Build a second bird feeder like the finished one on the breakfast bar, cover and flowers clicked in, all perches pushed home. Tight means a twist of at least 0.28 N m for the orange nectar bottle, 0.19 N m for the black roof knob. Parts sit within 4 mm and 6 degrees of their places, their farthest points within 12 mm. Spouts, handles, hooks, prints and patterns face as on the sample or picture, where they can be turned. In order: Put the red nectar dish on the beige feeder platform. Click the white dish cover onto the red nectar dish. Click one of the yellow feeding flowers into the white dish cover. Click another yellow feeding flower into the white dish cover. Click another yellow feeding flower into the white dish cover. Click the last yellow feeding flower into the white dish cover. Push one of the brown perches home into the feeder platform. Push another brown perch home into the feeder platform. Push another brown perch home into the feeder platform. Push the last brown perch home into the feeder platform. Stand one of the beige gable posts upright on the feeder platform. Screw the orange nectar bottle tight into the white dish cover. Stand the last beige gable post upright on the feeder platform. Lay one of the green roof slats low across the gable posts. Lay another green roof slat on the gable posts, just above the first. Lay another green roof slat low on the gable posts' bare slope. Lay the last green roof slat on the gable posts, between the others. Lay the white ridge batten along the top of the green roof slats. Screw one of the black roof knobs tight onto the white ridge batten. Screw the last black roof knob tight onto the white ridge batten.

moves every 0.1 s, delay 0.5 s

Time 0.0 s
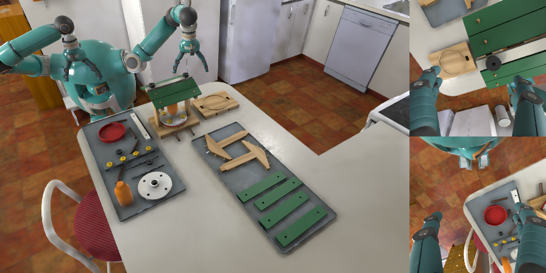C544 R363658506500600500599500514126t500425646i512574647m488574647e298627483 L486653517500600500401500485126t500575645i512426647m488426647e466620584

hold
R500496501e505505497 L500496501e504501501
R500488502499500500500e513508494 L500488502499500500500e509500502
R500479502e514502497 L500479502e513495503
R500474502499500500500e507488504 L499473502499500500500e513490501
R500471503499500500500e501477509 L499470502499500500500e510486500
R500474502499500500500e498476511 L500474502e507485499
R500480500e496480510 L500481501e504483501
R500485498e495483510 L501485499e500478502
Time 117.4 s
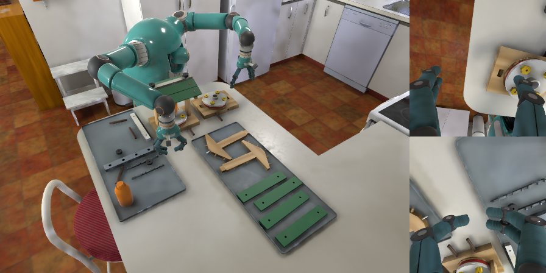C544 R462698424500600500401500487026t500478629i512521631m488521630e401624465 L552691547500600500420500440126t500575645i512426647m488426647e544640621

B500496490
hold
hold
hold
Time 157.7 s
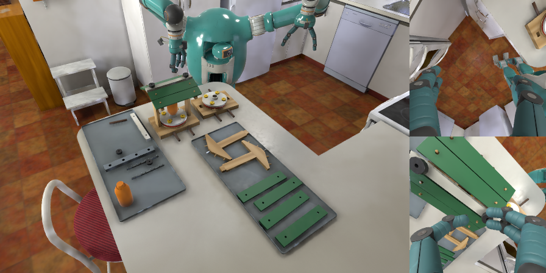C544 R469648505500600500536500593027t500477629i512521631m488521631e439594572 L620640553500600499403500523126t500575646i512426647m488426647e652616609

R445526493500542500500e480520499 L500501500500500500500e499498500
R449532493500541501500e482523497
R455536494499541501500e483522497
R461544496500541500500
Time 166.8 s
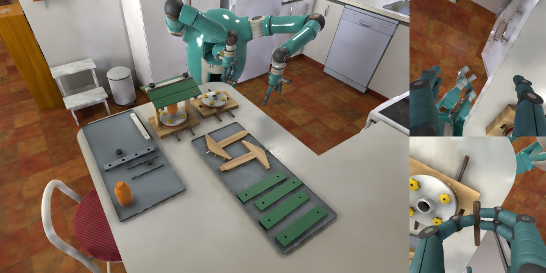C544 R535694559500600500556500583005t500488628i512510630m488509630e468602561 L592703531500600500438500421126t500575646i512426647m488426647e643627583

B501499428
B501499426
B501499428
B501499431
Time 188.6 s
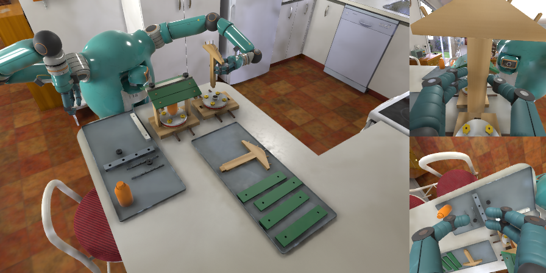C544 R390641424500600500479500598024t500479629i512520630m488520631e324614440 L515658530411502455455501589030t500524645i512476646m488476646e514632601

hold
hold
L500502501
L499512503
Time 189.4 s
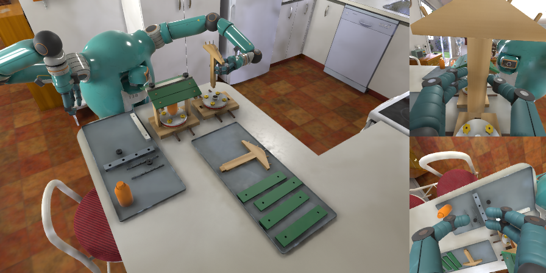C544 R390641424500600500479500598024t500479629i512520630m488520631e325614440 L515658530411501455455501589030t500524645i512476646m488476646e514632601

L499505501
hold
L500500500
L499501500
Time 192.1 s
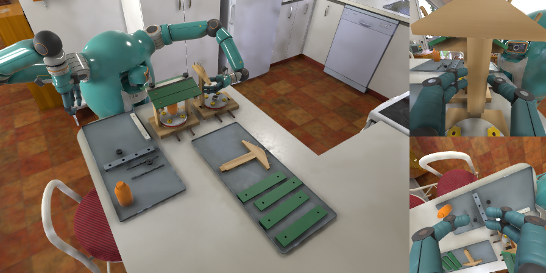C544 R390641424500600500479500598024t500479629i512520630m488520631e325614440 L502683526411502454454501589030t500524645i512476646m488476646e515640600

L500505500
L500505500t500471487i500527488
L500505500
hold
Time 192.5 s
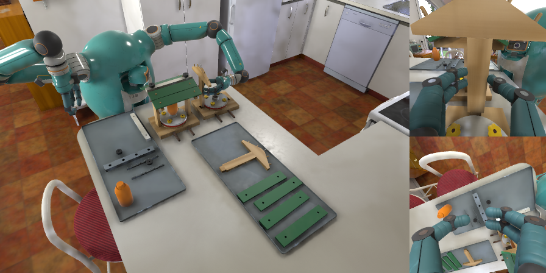C544 R390641424500600500479500598024t500479629i512520630m488520631e325614440 L502686526411501454454501589030t500524645i512476646m488476646e515641599

L500505500
hold
hold
L500503501
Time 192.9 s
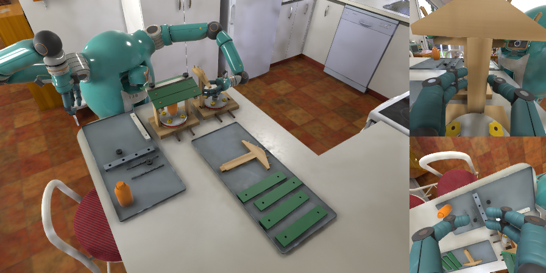C544 R390641424500600500479500598024t500479629i512520630m488520631e325614440 L502687526411501454454501589030t500524645i512476646m488476646e515642598

L500501500
L499499500
L499497500
L499498499
L499501499
L499504499
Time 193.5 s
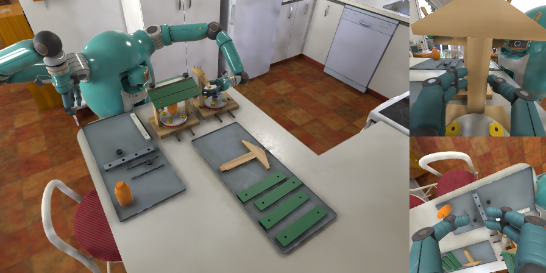C544 R390641424500600500479500598024t500479629i512520630m488520631e325614440 L501687526411501454454502589030t500524645i512477646m488477646e515643598

L499505500
L500505500
L500504500
hold
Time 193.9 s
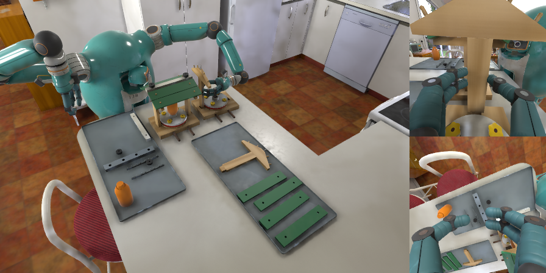C544 R390641424500600500479500598024t500479629i512520630m488520631e325614440 L501687526411502454454501589030t500524645i512477646m488476646e515642599

hold
hold
L500505500
L500507500
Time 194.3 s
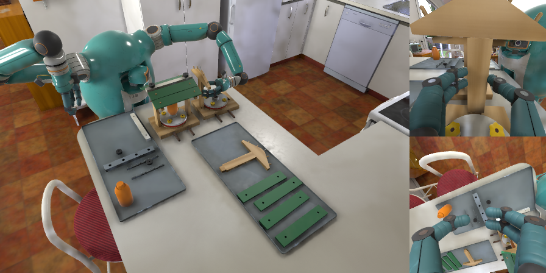C544 R390641424500600500479500598024t500479629i512520630m488520631e325614440 L501688525411501454454501589030t500524645i512477646m488477646e515643598

L500510501
L500513501
L500516501
L500517501t500469485i500524491m500525490
L500515501
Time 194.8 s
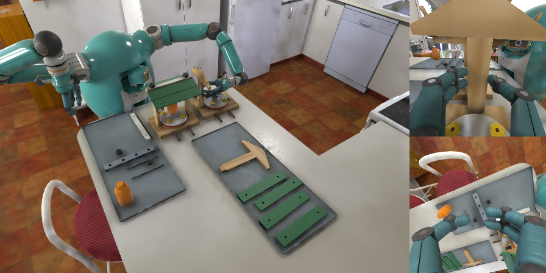C544 R390641424500600500479500598024t500479629i512520630m488520631e325614440 L501688525411501454454501589030t500524645i512477646m488477646e516643598

L500513501
hold
hold
hold
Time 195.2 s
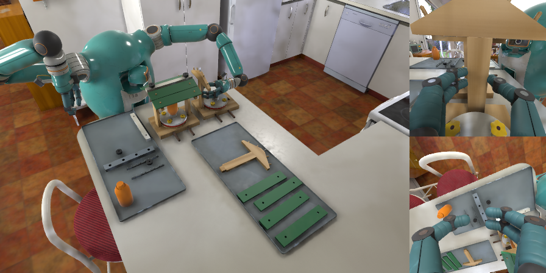C544 R390641424500600500479500598024t500479629i512520630m488520631e325614440 L501690525411500454454502589030t500524645i512477646m488477646e516645597

hold
L501510501501500500500
hold
L501510501501500500500
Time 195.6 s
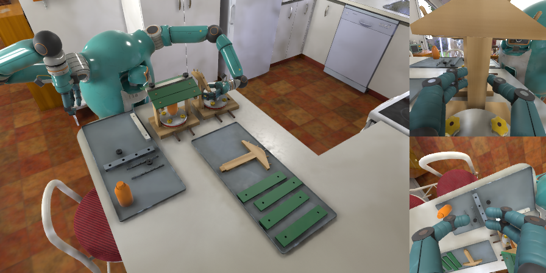C544 R390641424500600500479500598024t500479629i512520630m488520631e325614440 L501692525411500454454502589030t500524644i512476646m488477646e516646597

hold
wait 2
Rt500494507i500506506m500506506
Rt500478516i500523515m500523515
Rt500463518i500542517m500542517
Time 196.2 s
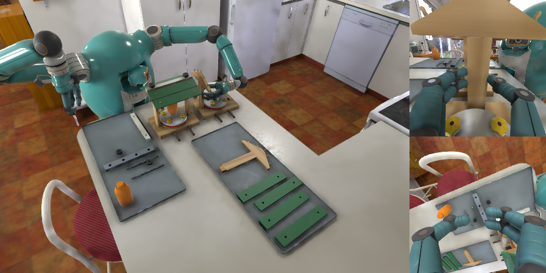C544 R390641424500600500479500598024t500479629i512520630m488520631e325614440 L501692525411499454454502589030t500524644i512476646m488477646e516647597

Rt500457510i500546509m500546509
hold
Rt500480497i500516498m500516498
Ri500506499m500506499
hold
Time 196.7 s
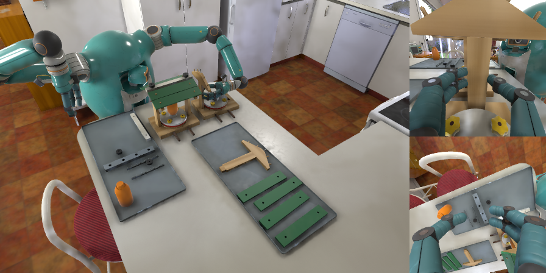C544 R390641424500600500479500598050t500466641i512533641m488533642e325614440 L501692525411498454454502589030t500524644i512476646m488477646e516647596

R502501499t500504500i500495500m500496500 Lt500476491i500519494m500519494
R505503495500497500500t500513500i500488500m500488500 L500508501t500492498i500507499m500507499
R510507489500494500500i500488500 L500505501t500501500i500499500m500499500
R520516478500488500500t500510500i500489500m500489500 L500502501t500502500i500498500m500498500
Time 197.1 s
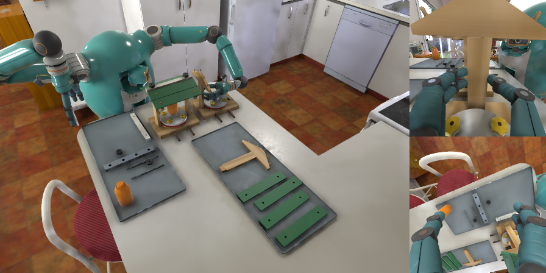C544 R390641424500600500479500598126t500428646i512573647m488573647e325614440 L501692525411498454454502589030t500524644i512476646m488477646e516647597

R528525469500483500500t500507500i500489500m500489500 L500499500t500503500i500497500m500497500
R532532464500480500500t500505500i500488500m500489500 Lt500504500i500497500m500497500
R533535462500479500500t500505500i500489500m500489500 L501499501t500511500i500491500m500490500
R534537461500478500500t500506500i500489500m500489500e537498490 L506500503t500509501m500491500
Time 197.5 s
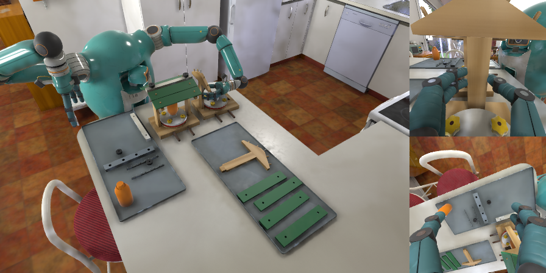C544 R391642423500600500476500597115t500434646i512565647m488566647e325614440 L501692526411499454454502589032t500525645i512475647m488476647e516647597

R535537461500478500500t500507500i500495500m500491500e541502489 L513499506
R535537461499478500500t500508500i500495500m500496500e544506489 L520496512499500497500t500502500
R534537462499478499500t500509500i500497500m500497500 L523491517496501492500
R531537465500480499500t500500499i500497500m500497500 L519485521491503482500
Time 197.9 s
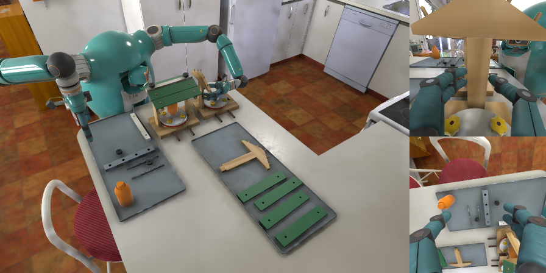C544 R403653410500600500453500588093t500443646i512552647m488553647e334612436 L501692526411500454454502589040t500529645i512472647m488472647e516646597

R527533470500483499500t500511499i500488499m500487499 L513477523487505474500e493467522
R518526480499489500500t500502500i500499500m500499500 L508473526485507468500
R509517490499495500500i500499500m500500499 L506471526484510465500
R503509497t500499500i500505500m500506500 L504470527484513464500
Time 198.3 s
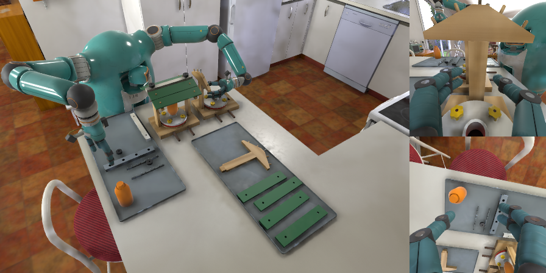C544 R417668393499600500427499568077t500451646i512544647m488544647e351613432 L508690530411502454454504589055t500537646i512465647m488464647e516646598

R501503499500499499500 L504469526484516464500
L504469526486519465500
Rm500501500 L504471526488521466500
L504471526490524468500
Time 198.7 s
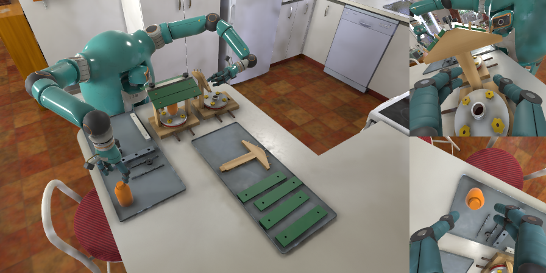C544 R427680382499600501414499552064t500457646i512538647m488538647e368620429 L513681540414530458470538588055t500537645i512465647m488464647e513634607

L504470526492526469500
L503470525494527470500
L502471525496529471500
L503471525499531472500
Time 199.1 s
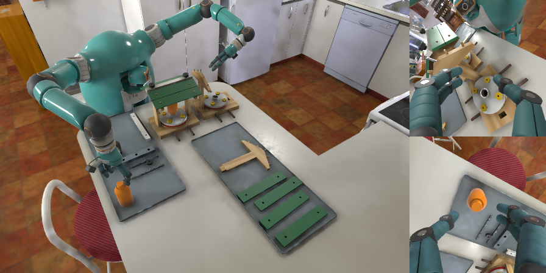C544 R427682382500600501414500550068t500457645i512542646m488542647e370622429 L515668552430563467518560577055t500537645i512465647m488464647e506622622

L503471525501532473500
L503473524503532475500
L502476523505529477500
L501484517505522484500
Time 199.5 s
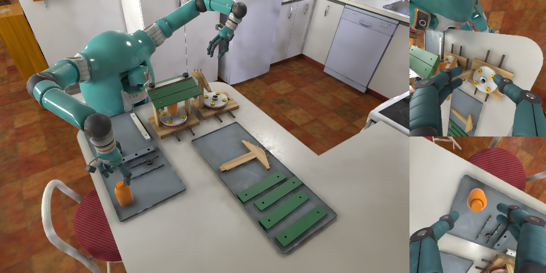C544 R427682382500600500414500551068t500457645i512542646m488542647e369622429 L517656563456587480570548553055t500537645i512465647m488464647e499617632

L501492510503513491500
L501497504502506496500
hold
hold
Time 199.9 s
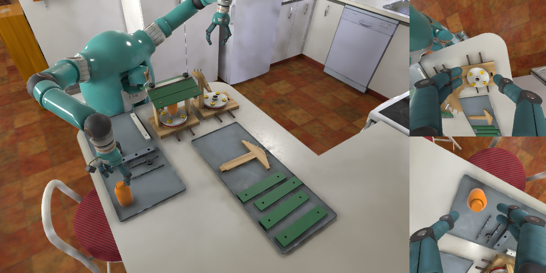C544 R427682382500600500414500551068t500457645i512542646m488542647e369622429 L519645574488599495598513512055t500537645i512465647m488464647e495616637

hold
hold
hold
L500501500
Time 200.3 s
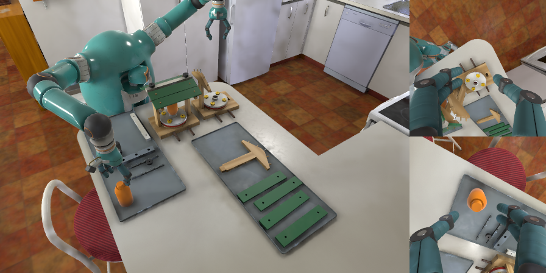C544 R427682382500600500414500551068t500457645i512542646m488542647e369622429 L519641578501600500600499495055t500537645i512465647m488464647e493615640

hold
L500501500
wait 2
R500505499
R500510499
R500517498499500501500
R500522498
R500525499
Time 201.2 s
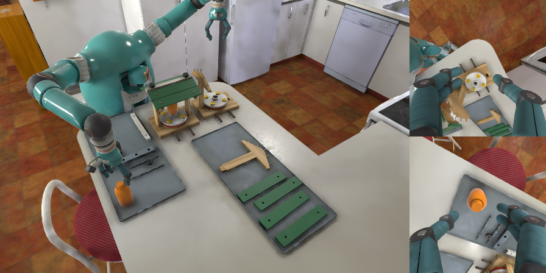C544 R427682382500600500414500551068t500457645i512542646m488542647e369622429 L519641578500600501600500496055t500537645i512465647m488464647e493615639

R500524500
R500522500
R500519500
R500513500
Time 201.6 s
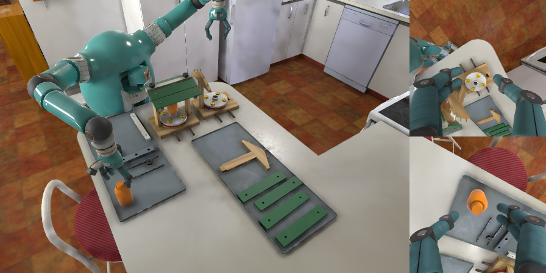C544 R427686381500600500414500551068t500457645i512542646m488542647e370623428 L519641578500600501600500496055t500537645i512465647m488464647e493615640

R500507500
hold
hold
hold
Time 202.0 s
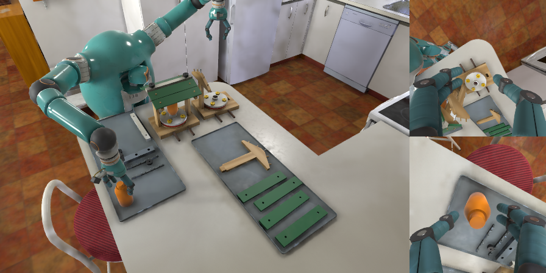C544 R427696381499600500414500551068t500457645i512542646m488542647e370627427 L519641578500600501600500496055t500537645i512465647m488464647e493615640

Rt500508500i500492500m500492500
Rt500512500i500488500m500488500
Rt500512500i500488500m500488500
Rt500502500i500498500m500498500
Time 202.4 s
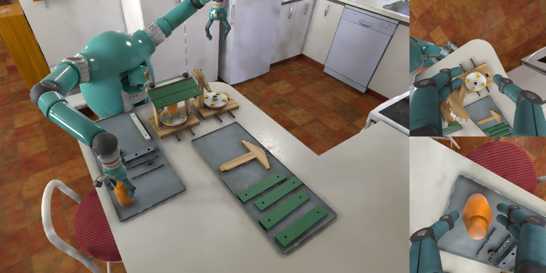C544 R427700381499600499414500551068t500457645i512542646m488542647e370629426 L519641578500600501600500496055t500537645i512465647m488464647e493615640

Rt500509498i500493499m500493499
Rt500517495i500488497m500488497
Rt500523493i500483496m500482496
Rt500521494
Rt500521494i500483496m500482496
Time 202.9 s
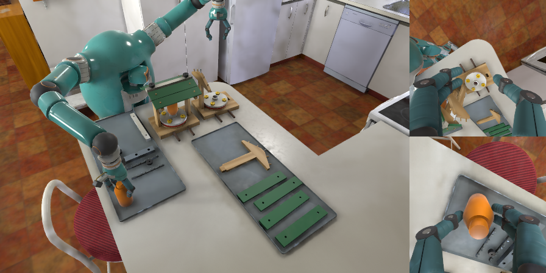C544 R427700381499600499414500551048t500467646i512532647m488532647e370629426 L519641578500600501600500496055t500537645i512465647m488464647e493615640

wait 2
R500493501
R500485502501501499500
R501474506503501498500
R502468513505502496500
R506465527511504492500
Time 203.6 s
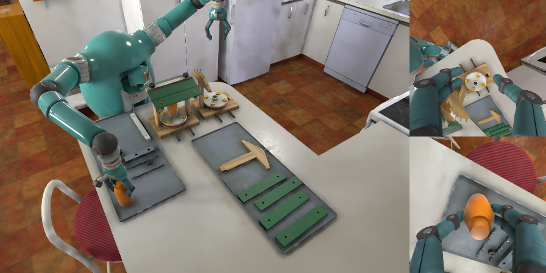C544 R427700381499600499414500551044t500469645i512530646m488531646e370629426 L519641578500600501600500496055t500537645i512465647m488464647e493615639

R508467541517506488500e479488502
R510468551522507485500
R511469556524507484500
R511471558525507484500
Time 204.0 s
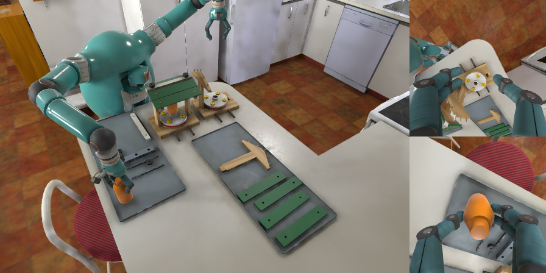C544 R427694382501600501414500551044t500469645i512530646m488531646e369627427 L519641578500600501600500496055t500537645i512465647m488464647e493615639

R511471558526507485500
R512471558527506485500
R512470558527506485500
R512471558527506486500e475502504
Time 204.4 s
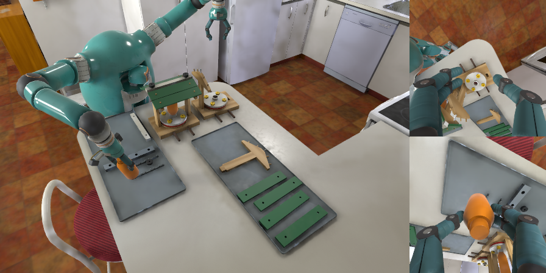C544 R431679398518596522419502558044t500469645i512530646m488531646e360622428 L519641578500600501600500496055t500537645i512465647m488464647e493615640

R512471558527505487500
R513472559528504487500
R513472559528503487500
R512473557527503487500
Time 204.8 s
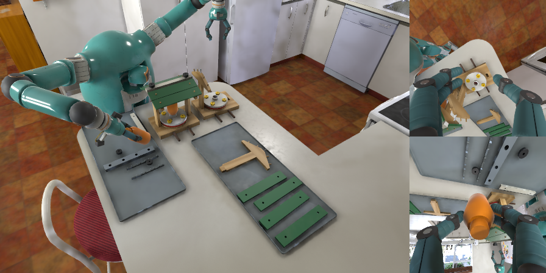C544 R437666423541576551425497566044t500469645i512530646m488531646e347623429 L519641578500600501600500496055t500537645i512465647m488464647e493615639

R512476553526502488500
R509483539520502491500
R506491525513501495500
R503497512
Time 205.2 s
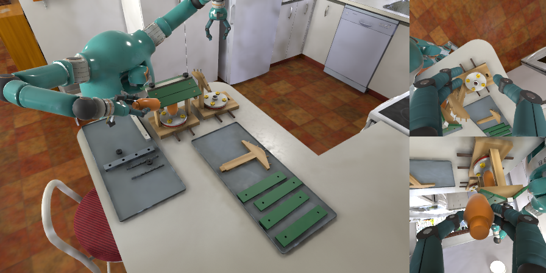C544 R443652449558542570428486568044t500469645i512530646m488531646e338624430 L519641578500600501600500496055t500537645i512465647m488464647e493615639

R501500504502500499500
hold
hold
hold
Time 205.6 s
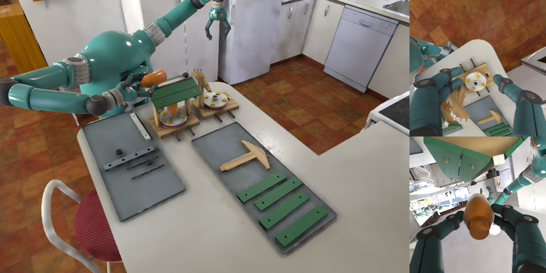C544 R448641471564505577427475563044t500469645i512530646m488531646e337628429 L519641578500600501600500496055t500537645i512465647m488464647e493616639

B497503499
B493508496
B488514493
B483519490
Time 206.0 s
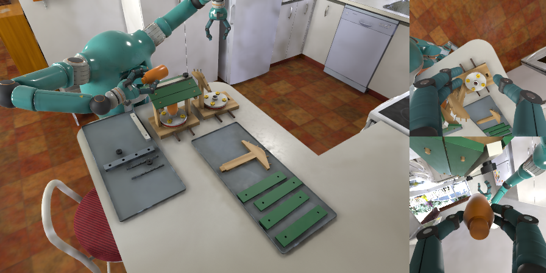C544 R448640474564500577426473562044t500469645i512530646m488531646e337629429 L519641578500600501600500496055t500537645i512465647m488464647e493616639

B479524488
B475529486
B473532485
B471534483
B469536482
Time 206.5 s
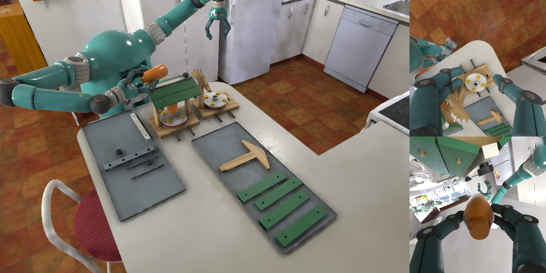C544 R447640476565499576427473563044t500469645i512530646m488531646e336629434 L519641580500600501600500495055t500537645i512465647m488464647e494615642

B468537482
B468537482
R500500500 B470536483
B472533484
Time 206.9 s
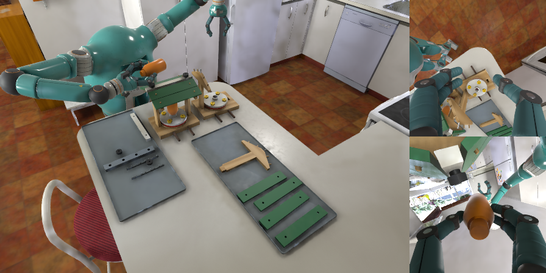C544 R444640490568500573429473565044t500469645i512530646m488531646e331629451 L520641591500600501600500491055t500537645i512465647m488464647e497615654

B474530485
B477526487
B481522489
B486517492
